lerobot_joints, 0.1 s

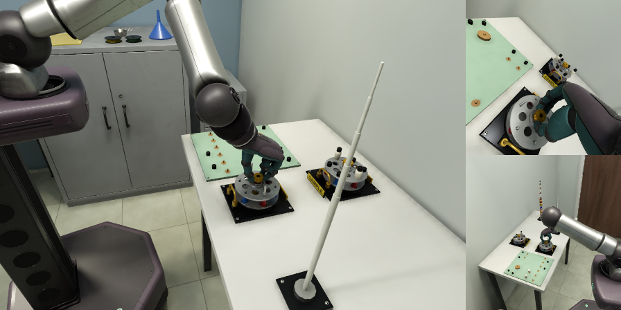R joints 10 68 -58 97 110 66 -112, 469 -345 70, 0 0 -100, 100 -5 0, 19, tips 15 28 124, 24 63 126, 6 63 125, -10 43 56, -22 42 51. Torso joints 663. Base. Camera 151 -760 486, 42 71 -57, 87 -48 4
{"j1.pos": 10.3, "j2.pos": 67.8, "j3.pos": -58.4, "j4.pos": 97.4, "j5.pos": 109.7, "j6.pos": 66.2, "j7.pos": -112.0, "grip.pos": 20, "thumb_x.pos": 14.6, "thumb_y.pos": 28.4, "thumb_z.pos": 124.3, "index_x.pos": 23.8, "index_y.pos": 62.6, "index_z.pos": 126.1, "middle_x.pos": 6.3, "middle_y.pos": 62.7, "middle_z.pos": 125.2, "ring_x.pos": -10.2, "ring_y.pos": 43.1, "ring_z.pos": 56.2, "little_x.pos": -22.1, "little_y.pos": 41.6, "little_z.pos": 50.9, "t1.pos": 662.9, "forward.pos": 0.0, "left.pos": 0.0, "turn_left.pos": 0.0}

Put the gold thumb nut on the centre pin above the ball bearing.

{"j1.pos": 10.4, "j2.pos": 68.0, "j3.pos": -58.3, "j4.pos": 97.3, "j5.pos": 109.8, "j6.pos": 66.1, "j7.pos": -112.0, "grip.pos": 23, "thumb_x.pos": 14.8, "thumb_y.pos": 26.1, "thumb_z.pos": 124.5, "index_x.pos": 23.7, "index_y.pos": 65.1, "index_z.pos": 126.2, "middle_x.pos": 6.3, "middle_y.pos": 64.8, "middle_z.pos": 125.3, "ring_x.pos": -10.3, "ring_y.pos": 43.3, "ring_z.pos": 56.0, "little_x.pos": -21.5, "little_y.pos": 41.7, "little_z.pos": 51.3, "t1.pos": 662.8, "forward.pos": 0.0, "left.pos": 0.2, "turn_left.pos": 0.0}
